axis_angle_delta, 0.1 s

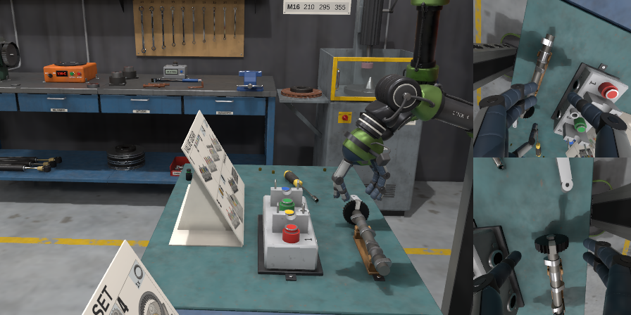R 286 24 100, -1 0 -100, -100 -1 1, 96, tips 0 -57 146, 12 55 146, -12 56 146. L 336 238 191, -5 -12 -99, 96 28 -8, 46, tips 0 32 145, 12 -31 147, -12 -31 147. Base. Camera 569 1191 585, 4 -95 -32, -100 -5 1

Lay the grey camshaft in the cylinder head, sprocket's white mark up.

right position: 0.0 -0.1 0.0; rotation: -0.90 0.28 0.33 0.1; gripper: 9.6; thumb: 0.0 0.0 -0.1; index: 0.0 0.0 0.0; middle: 0.0 0.0 0.0
left position: -3.0 -3.0 -4.9; rotation: 0.35 -0.21 -0.91 10.4; gripper: 4.6; thumb: 0.0 0.0 0.0; middle: 0.0 0.0 0.0
base: 0.0 0.0 0.0
